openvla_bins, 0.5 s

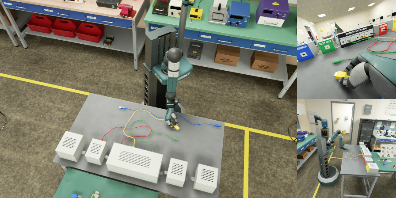R 198 201 1750, 54 84 6, -76 51 -40, 8, tips 16 31 124, 15 62 126, 7 45 64. Base. Camera 2369, 0 -61 -79

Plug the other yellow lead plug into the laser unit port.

129 111 92 128 128 128 0 128 128 128 128 128 128 128 128 128 128 128 128
